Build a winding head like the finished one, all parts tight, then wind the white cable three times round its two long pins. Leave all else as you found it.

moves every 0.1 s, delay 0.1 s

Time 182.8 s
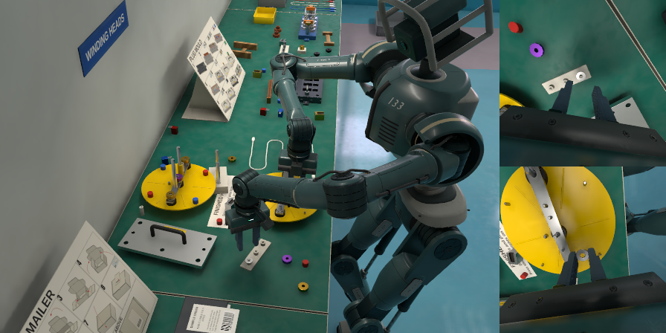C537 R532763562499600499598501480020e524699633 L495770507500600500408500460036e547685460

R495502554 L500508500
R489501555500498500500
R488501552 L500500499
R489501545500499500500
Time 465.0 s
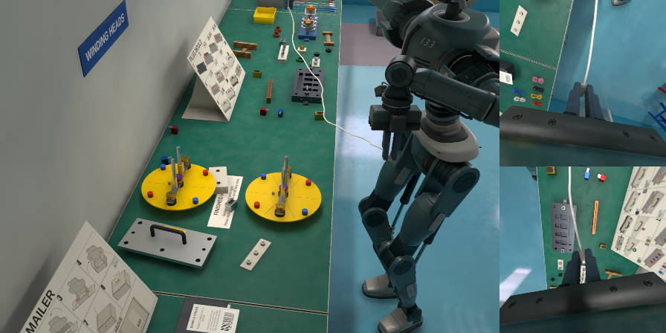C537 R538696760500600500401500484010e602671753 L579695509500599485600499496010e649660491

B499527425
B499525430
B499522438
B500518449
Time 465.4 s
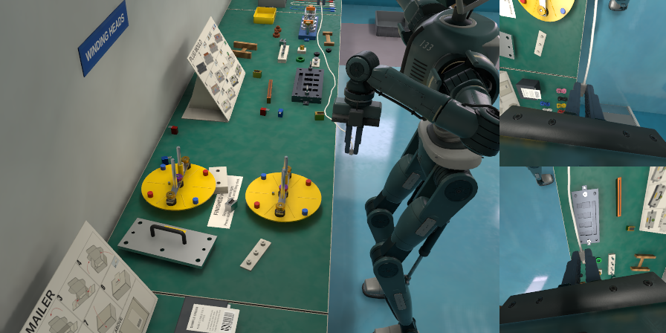C537 R574696770500600500400500507010e639671748 L555695517496599485596499473010e616660483

B500513462
B500508476
hold
hold
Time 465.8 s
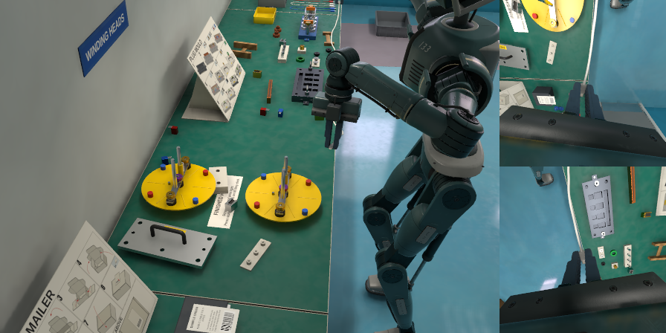C537 R586696772500600500401500515010e649671745 L548696521495599486594499465010e606660482

hold
hold
hold
R500515489502501499500 L488515486498501501500
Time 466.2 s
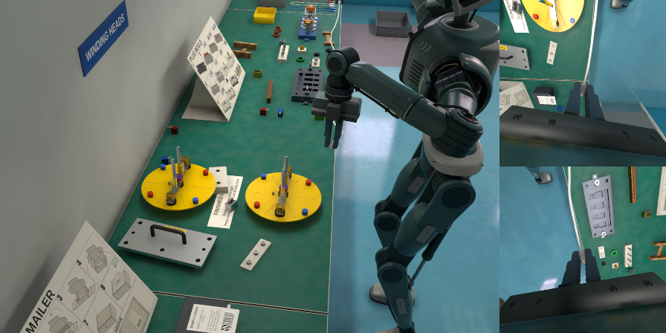C537 R586696772500600500401500515010e649670745 L548695521495599486594500465010e606660482

R500530478505503499500 L475529471495502502500
R500536472506503499500 L469537463493503503500
R500536471505503499500 L468536463493504504500e497512499
R500536472504503499500 L469535464493504504500e495512500
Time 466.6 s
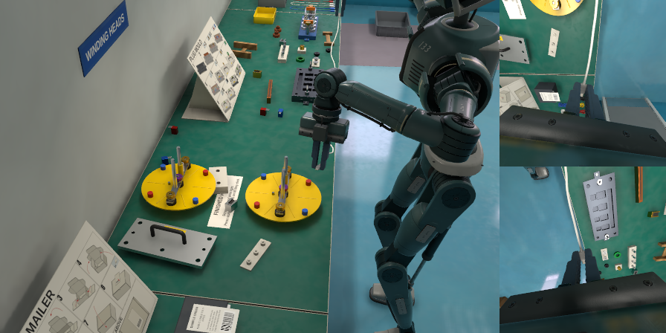C537 R586710762502600508402500519010e656674745 L536709508491597479592500462010e605665482

R501537473505503499500 L469535464493503503500e493510501
R500537473505503498500 L468536464493503503500e489509503
R500536473505504498500 L468535464494503504500e489504504
R500536472506503499500 L468535464494503504500e487505505
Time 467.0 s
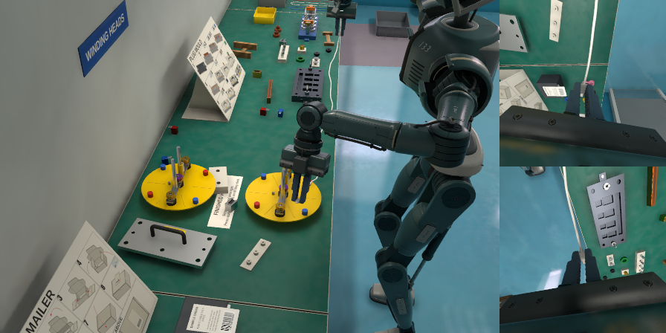C537 R586725751505599516403501524010e658676744 L523724494486595470591500458010e601668483

R500535472506503499500 L469534464493504504500
R501536472505503499500 L469536464493504504500
R500536473505503499500 L468535465493503504500
R500536473505503499500 L468535465493503504500
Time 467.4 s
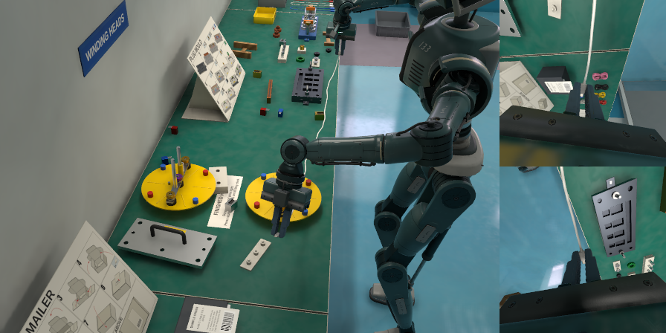C537 R586738740507597523404500527010e655676745 L512737481481591464589500454010e596669485

R500533475505503498500 L470532467494503503500e475514515
R501521484503502499500 L481521478496502502500e484513510
hold
hold
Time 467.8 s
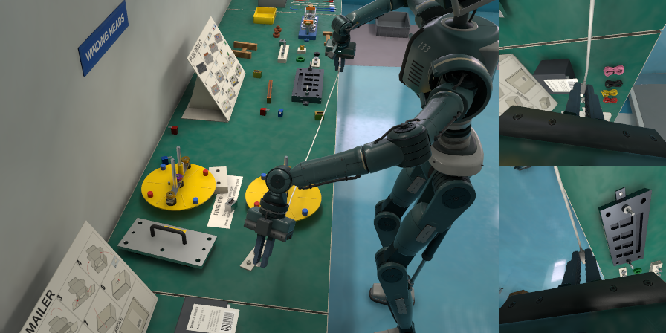C537 R586749731509596528405500530010e647677745 L502748470477588458587500451010e586674491

R501499502
L499500499
hold
hold
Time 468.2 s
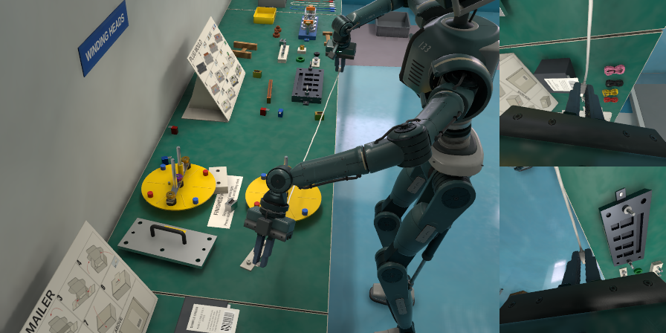C537 R586749731509596528405500530010e647677745 L502748470477588458587500451010e586674491

hold
hold
hold
hold
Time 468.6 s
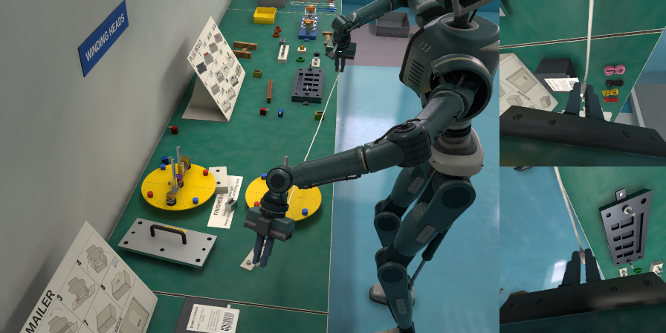C537 R586749731509596528405500530010e647677745 L502748470477588458587500451010e586674491

L500500499
R493502502 L493503500
R479509502 L480510502
R474512502 L465509507496502502500
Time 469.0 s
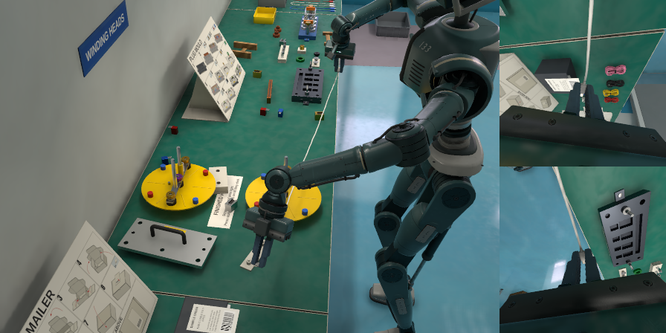C537 R583751731509596527405500530010e643677745 L499749470477588459588500452010e582675494

R483508501e480498499 L455496516489505506500
R495502501 L451482523485507510500
L452476527484508511500
L453478531486509510500
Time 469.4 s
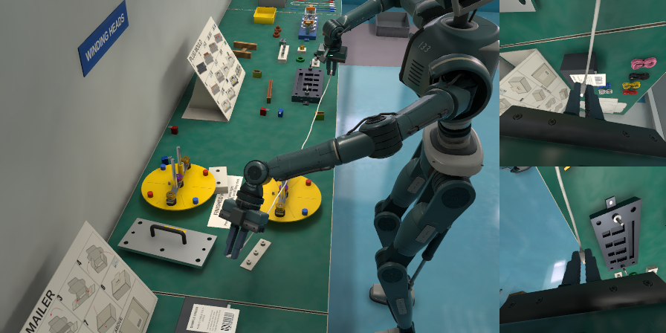C537 R578753732509596528405500530010e638677744 L482746477466578448584500446010e573677503

L454480534487509509500
L456480538489510509500
L460480540490511509500
L463480543491512508500
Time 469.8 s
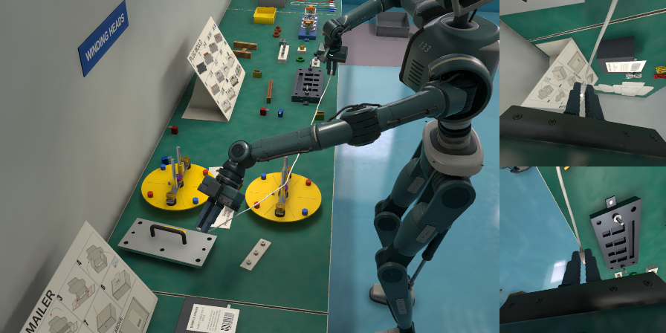C537 R578753732509596528405500530010e639677744 L463737492449563441576500435010e563678517

L466481546493512507500
L469482548495513505500
L472482550498514503500
L476482552500515501500
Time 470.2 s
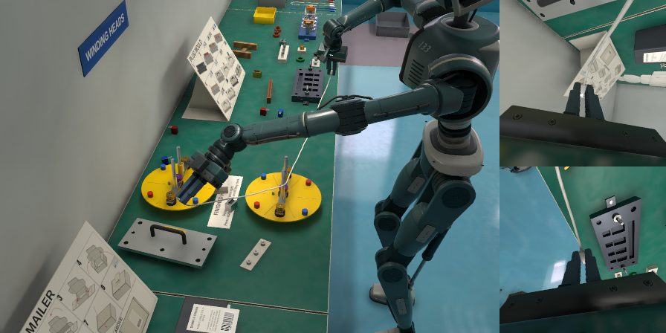C537 R578753732509596528405500530010e639677744 L448728515432552449560500420010e557679531

Re500500501 L481481554500517500500e495489517
R500500500 L485480556500518499500
R500500499 L489481556501519499500
L493483559501521499500
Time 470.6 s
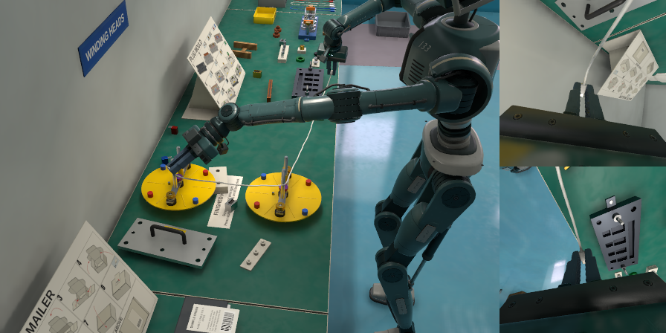C537 R578753732509596528405500530010e639677744 L442721535423553464542500409010e556675536

R499500498 L497484559501521499500
L501487561500522498500
R499500499 L503490562500523498500
R500500499 L506495561500522497500
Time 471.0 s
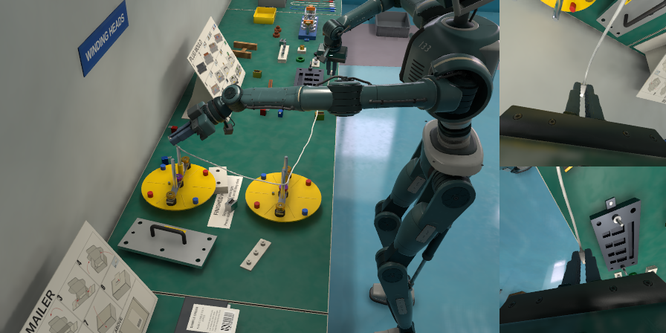C537 R578753731509596528405500530010e638677744 L442715563417555493508499400010e556670538

R500500498 L508500561500522497500
R500500498 L510505561500522496500
R499500498 L512511560500522495500
L515514558499522494500
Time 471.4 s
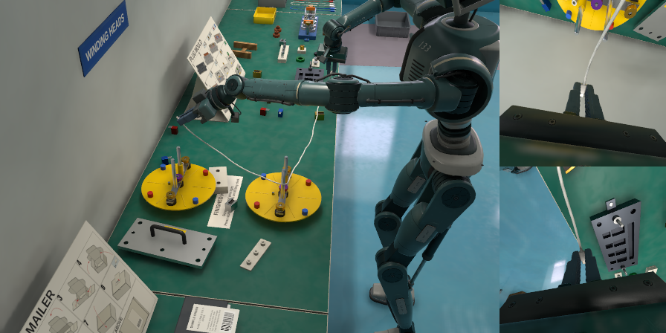C537 R578753730509596528405500530010e638677744 L445715585421559516480500402010e555671541

R499500499 L518517557498521494500
R500500499 L521519554497520494500
R500500499 L526521553497520494500
R500500499 L529521551497520495500
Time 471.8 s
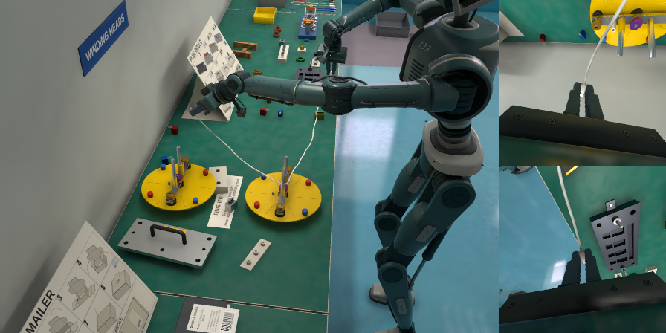C537 R578753730509596528405500530010e637677744 L455724612436567538449500414010e554678552

R499500499 L532520547496518495500
L536520543496517495500
R500500499 L540520541496517496500
L543521538496516496500
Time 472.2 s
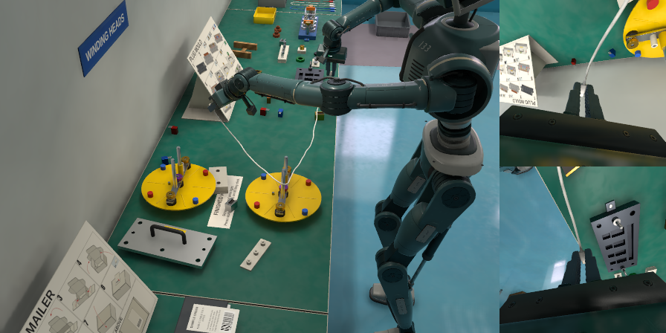C537 R577753729509596528405500530010e637677744 L468731628450572547431500428010e554680556

L544523535496514496500e501503504
L546524531497513497500e500502501
L547525527497513497500e501503499
L549525522496513497500
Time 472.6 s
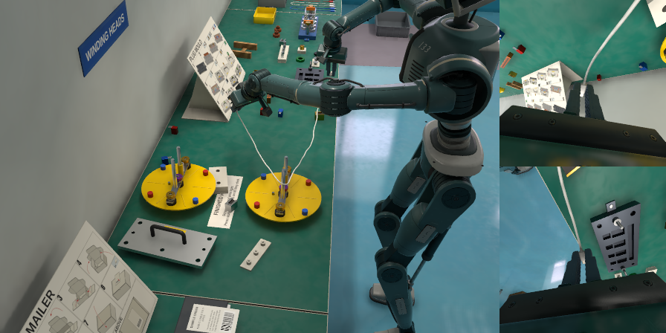C537 R577753729509596528405500530010e637677744 L489742643465577553416500445010e554682557

L551526519496513497500
L552523515496512498500
L555520510496512498500
L556515506496512498500
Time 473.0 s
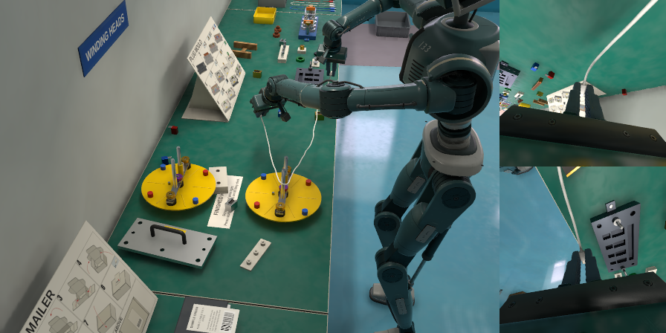C537 R577753729509596528405500530010e637677744 L508751649476581553409499459010e554683557

L558509502496513498500
L560504498495514498500e499487493
L558500492494515497500
L558496488494516497500
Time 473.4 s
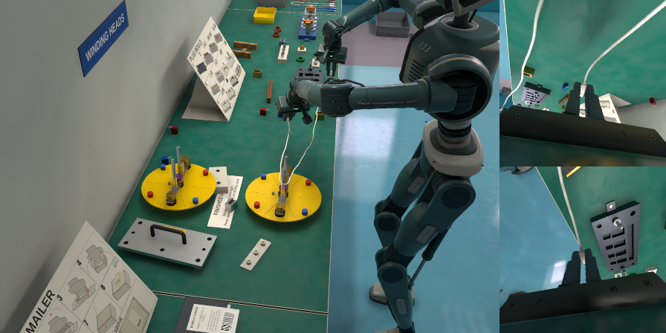C537 R577753729509596528405500530010e637677744 L535754649489586550402499480010e554679552

L558492482494517496500
L554488477493517497500
L551486472493518496500
L549486468493518496500
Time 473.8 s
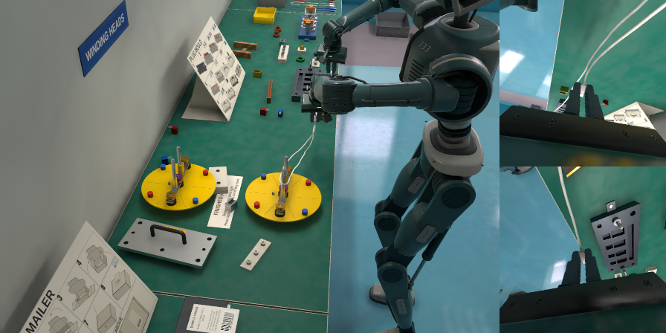C537 R577753729509596528405500530010e637677744 L556751641502590544400502501010e554675548

L545486463494518496500e504484476
R500499500501500500500 L542488459494519496500
R500498500 L539491454495520496500
R499494498501500499500 L535495451495520495500
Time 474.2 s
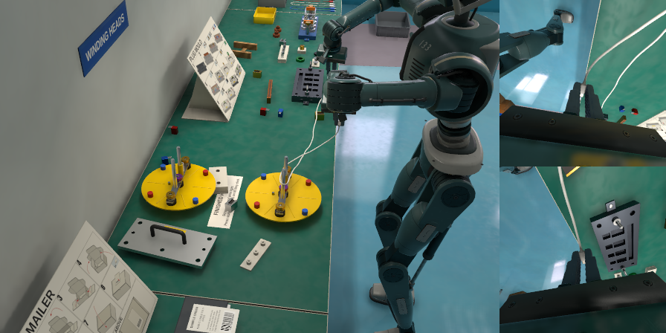C537 R577753729509595528405500530010e636676744 L576745622519593532405509530010e556668535

R498485496503500499500 L530495448496520493500
R497475492505499499500 L526496445496521492500
R497466490506498498500 L521496442497522491500
R496458488507497498500 L515497441499521491500
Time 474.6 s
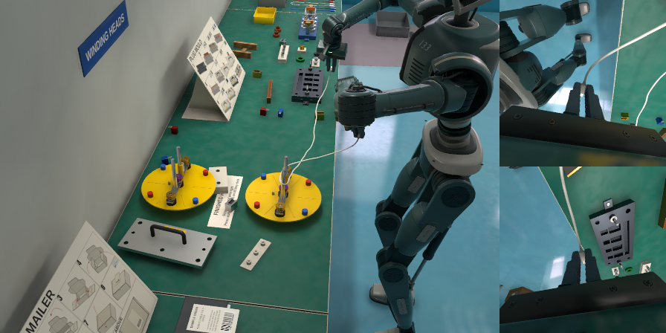C537 R576743726510593534404500529010e634674743 L587744600536591519419519556010e563669518

R496452486509497497500 L509497439500521491500
R496449485510498497500 L504498440500521494500
R495448485509498497500e478481492 L499499440501520497500e533500462
R495449486509497497500e479472490 L493502441502519500500e536500463
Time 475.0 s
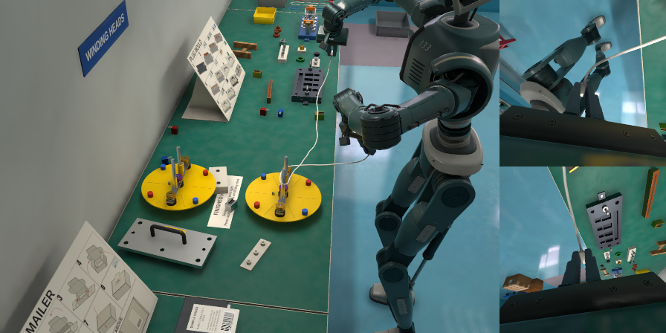C537 R575725721511589545403499526010e629671742 L590743578547588509438525575010e572671504

R496450486509497498500e480465487 L488507441503519501500e538504467
R496454487508498498500e484460485 L484512443503518502500e535506471
R497463490507499498500e489461485 L480517445503517503500e532507479
R497471493506499498500e492467486 L476520449503516503500e524506485
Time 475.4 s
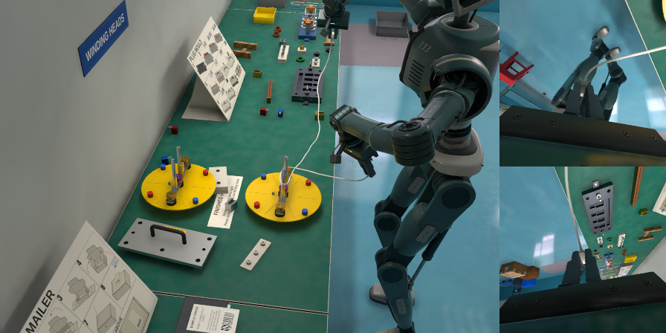C537 R573705715512583555402500522010e621657737 L585746555546589502459519589010e587673490

R498481495e496477490 L473523452503515502500
R496491490502498499500e493482489 L480520457502512502500
R492503478501496500500e485480482 L503511463501505502500
R492508473500496500500e482480480 L517503473
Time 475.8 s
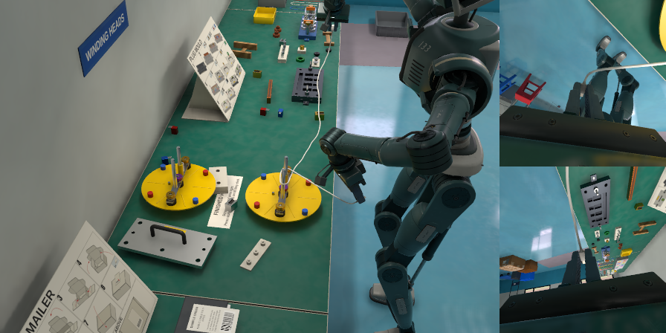C537 R571699711512579559402500520010e618646732 L576755537543590498476514596010e596675485

R496505483 L515500485499499500500
R500501495
hold
hold
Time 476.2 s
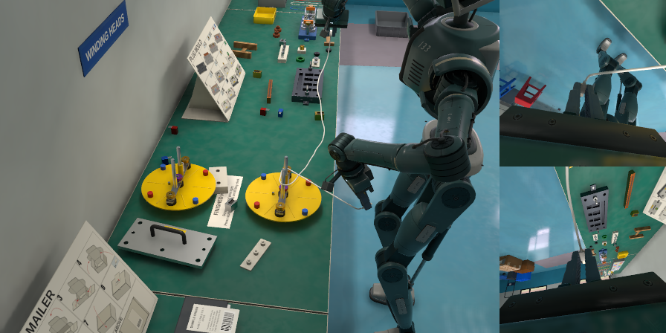C537 R569701706510580559401500517010e613641727 L580755532541591498476513596010e605676481

hold
R500499499
R501499499
hold
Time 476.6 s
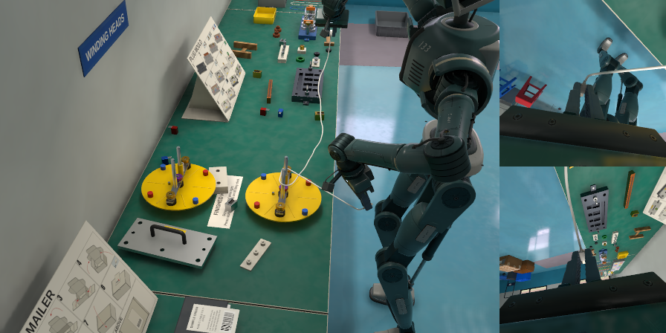C537 R569700705510580559401500517010e613641727 L580755532541591498476513596010e605676481

hold
R500499500
hold
hold
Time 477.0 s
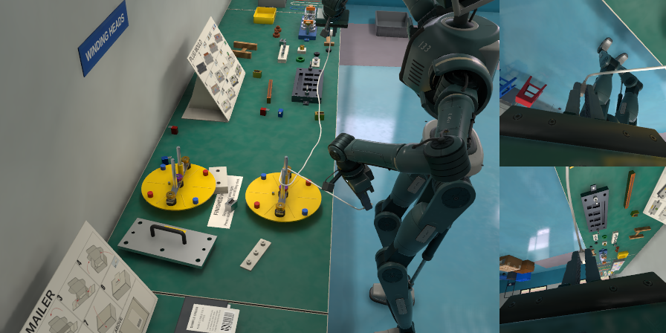C537 R569700705510580559401500517010e613641727 L580755532541591498476513596010e605676481

hold
hold
hold
hold
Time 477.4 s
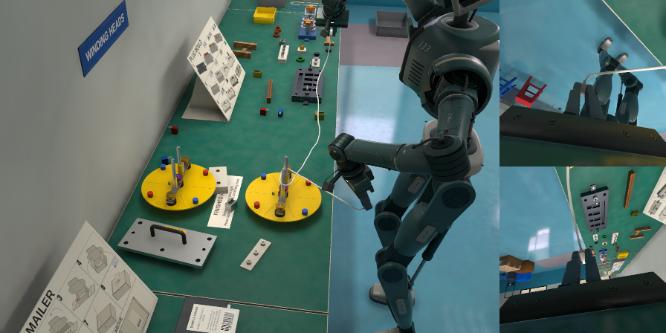C537 R569700705510580559401500517010e613641727 L580755532541591498476513596010e605676481

hold
hold
hold
R495505484500497500500 L515500487499498500500
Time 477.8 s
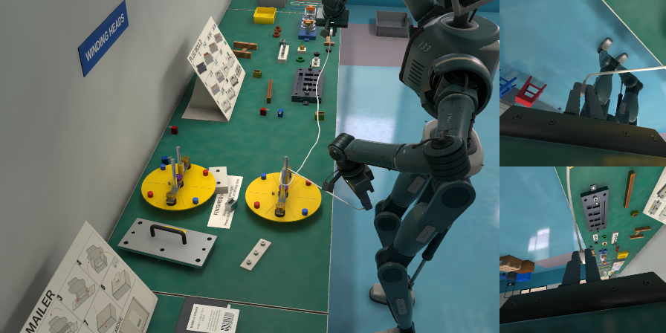C537 R569700705510580559401500517010e613641727 L580755532541591498476513596010e605676481

R490510469500495500500 L527500474498497500500
R489512460501494500500 L535500467498496499500
R489511460500494500500e472490469 L537501465498496498500
R488512461500494500500e475486465 L537501466497496499500
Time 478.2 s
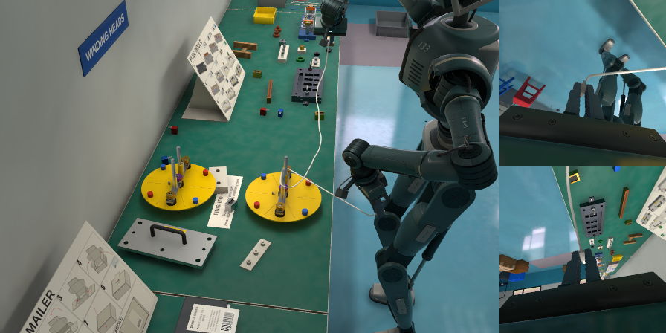C537 R565704693506579561401500510010e605640720 L589754523539592499473512596010e619678477

R488512462500495501500e476492466 L535500468497496499500e554502500
R488512462500494501500e475500468 L534500468498496499500
R488512462499494500500e477503470 L534500468498496499500
R488512461499494500500 L535501467497496499500
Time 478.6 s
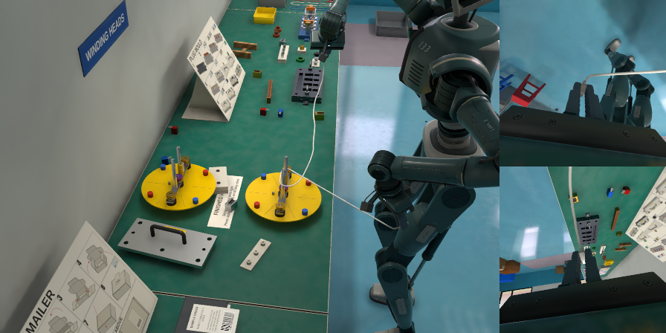C537 R560709677501579561400500502010e594637706 L602755510538592500469513594010e642680477

R488512461500494500500 L535501467497496500500
R488512461500494500500 L535501467e545495517
R489511464500494500500 L531499469498495501500
R493507477 L511493474501484508500
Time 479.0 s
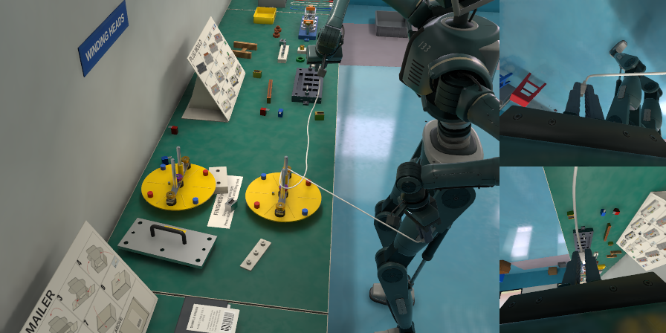C537 R555715661497579561400501493010e585639692 L615755498537593500465514593010e662678483

L487486480503473515500e531510518
R500500499 L472482486505467518500e520517514
L466480490508464517500e510518509
L464480490510463513500e501517503
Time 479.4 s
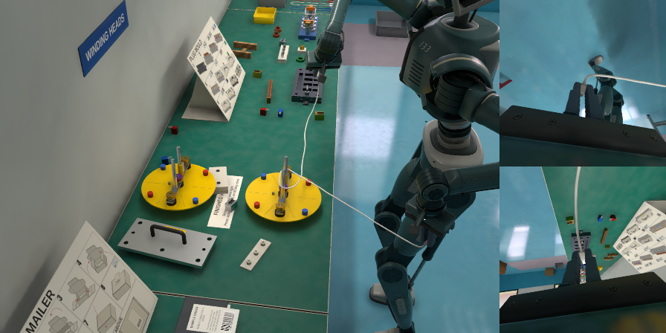C537 R553716657495580560400500491010e582641687 L607748491510598518428495569010e676683491

L464481489512462509500e493516498
L465482489514463505500e490512495
L466481489516464502500e485508492
L466481488517465499500e482505490
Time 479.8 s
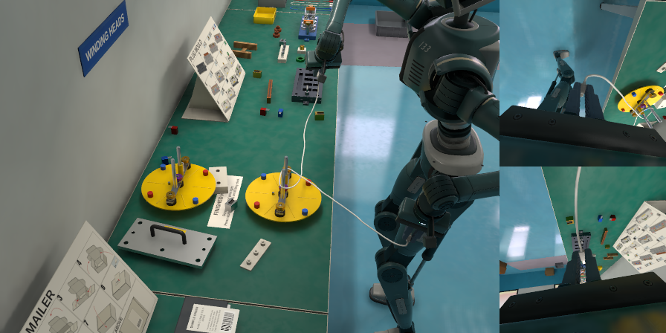C537 R553716657495579560400500491010e582641687 L593740486488592537404479520010e671688489

L466482487518465497500e479504489
L466485487518466492500e475499487
L467488486516467487500e472494486
L467494485512467482500
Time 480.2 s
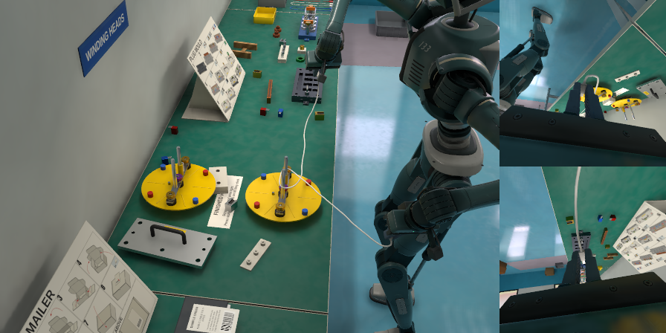C537 R553716657495579560400500491010e582641687 L578733481476583550405492468010e661688483

L467500484509468479500
L468505483506469477500
L469508482503468477500
L469510481501467479500
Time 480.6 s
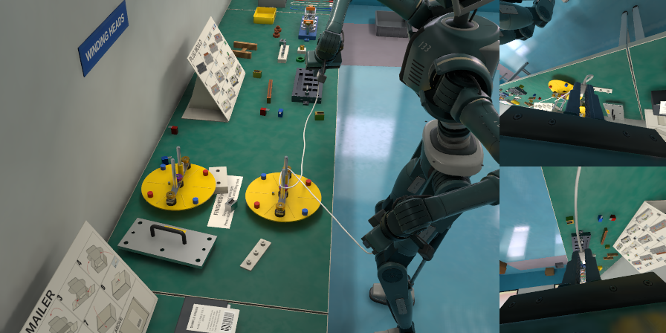C537 R553716657495579560400500491010e582641687 L565734474481585549432525431010e644681478

L469512480498466481500e465494496
L468513480493466483500
L466513480489466486500
L466515479487466490500
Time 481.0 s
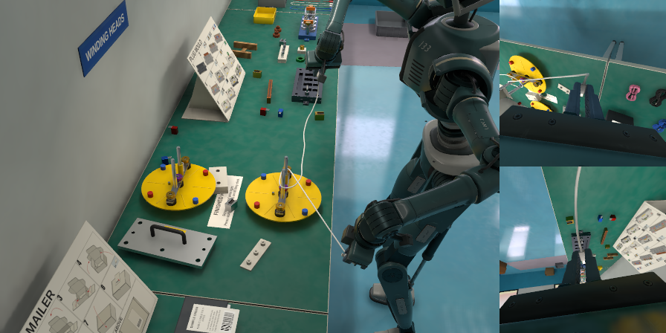C537 R553716657495579561400500491010e582641687 L553739467482591537474532409010e633679476

L465516478485465495500
L465518478485466501500
L464518479485468507500
L463516483484474510500
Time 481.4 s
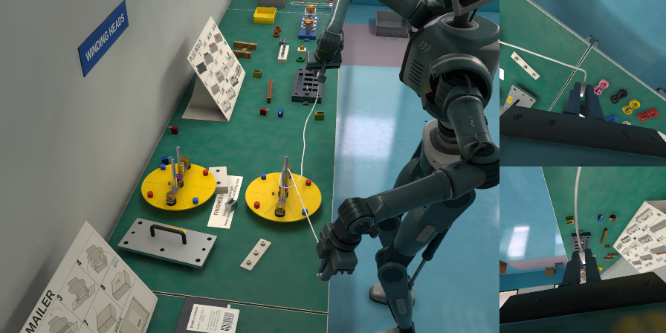C537 R553716657495579560400500491010e582641687 L538746459476597508523514404010e622677477

L464512488485480511500
L477506493490489508500
L492502497
hold
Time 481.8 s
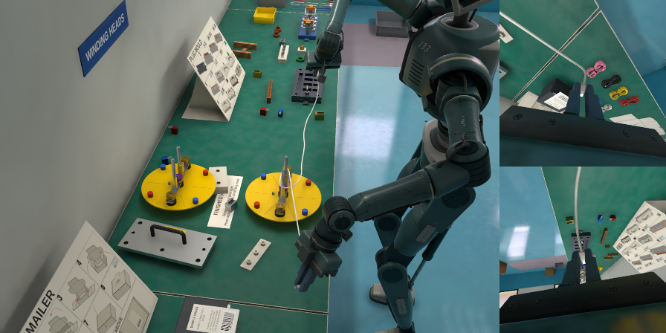C537 R553716657495579560400500491010e582641687 L526750455465593486545503411010e616677478

hold
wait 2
R500500501
hold
hold
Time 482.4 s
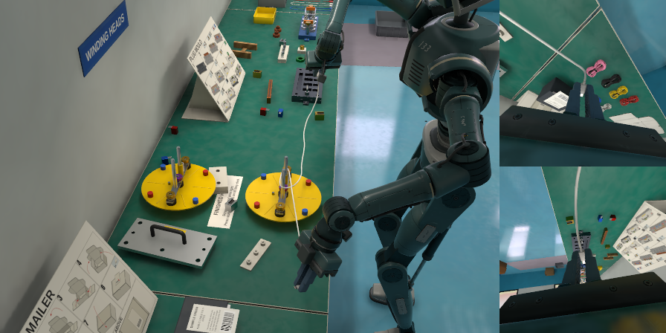C537 R553716657495579560400500491010e582641687 L526751455465592485545503411010e616677478

hold
R488510506496499501500 L479502498494497507500
R475520513491499501500 L457504498489495514500
R466527519488499501500 L448505502487495517500
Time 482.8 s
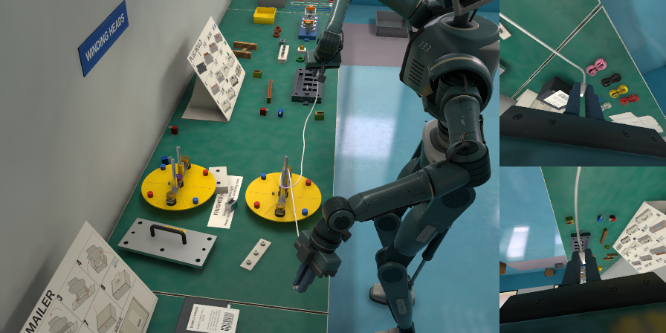C537 R550718659494582558400499491010e582644691 L520751455459589480547502412010e611678479

R462530521486499501500 L451502504489496517500
R462530521486498502500 L454494507490497517500
R462531521486498503500 L454485510491497516500e473503511
R461533519486497503500 L452477514492498513500e470500514
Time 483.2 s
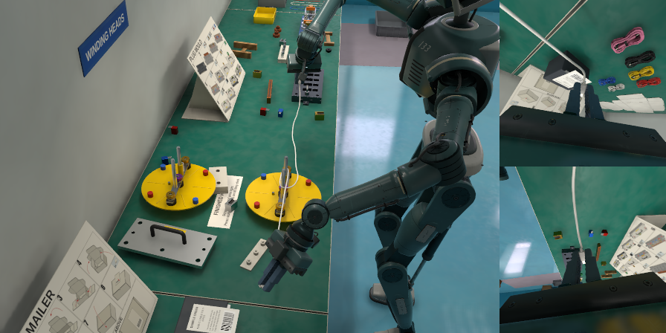C537 R535730668492591541401496489010e582654701 L500751457442573465552500415010e599680484

R462535516486497504500 L451472516493500510500e468500516
R463538512487495506500 L453470519495501508500e469497518
R465541509487494507500 L455467522496502507500e473498518
R466542507487493508500 L458464525496503506500e474496518
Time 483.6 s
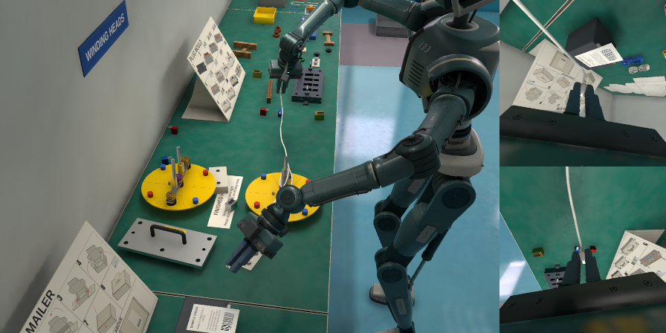C537 R520746674485596522402488485010e582666706 L480739465432561459552501415010e586679491

R468544505487493508500 L462465527496504506500e477495517
R476546501488495506500 L464463531497505505500
R486549496489497504500 L468464533497506504500
R494549493491498502500 L471464535498506504500
